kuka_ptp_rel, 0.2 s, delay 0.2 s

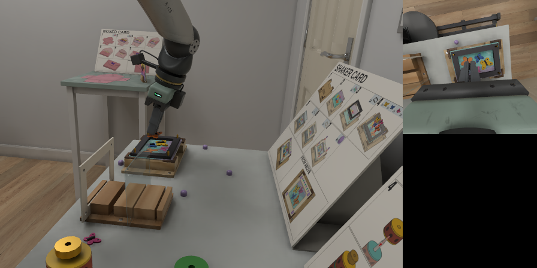R joints 70 48 42 92 -16 56 67, 477 -314 91, 9 30 -95, 99 -10 6, 3. Torso joints 468. Base. Camera -276 -504 342, 94 9 -32, 11 -99 5

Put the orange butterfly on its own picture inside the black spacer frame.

PTP_REL {A1 -0.44, A2 0.57, A3 -1.15, A4 0.36, A5 1.01, A6 -1.11, A7 2.37}
GRIP(0.3)
